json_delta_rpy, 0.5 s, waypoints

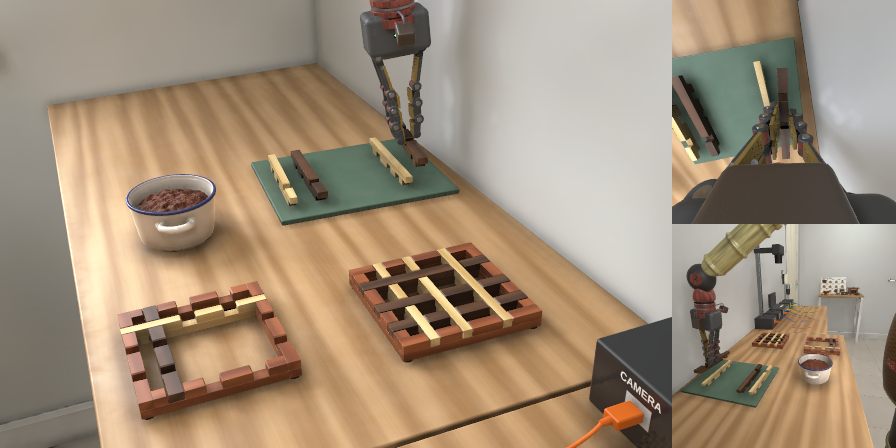R 842 -46 75, 9 -4 -100, 91 -40 10, 14. Base. Camera 146 -952 524, 46 75 -47, 84 -55 -5

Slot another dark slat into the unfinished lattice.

{"arm": {"position": {"x": -118.3, "y": -65.1, "z": 6.7}, "rotation": {"roll": 0.7, "pitch": -0.2, "yaw": -42.8}, "grip": 0.03}, "base": {"forward": 0.3, "left": 0.1, "turn_left": 0.0}}
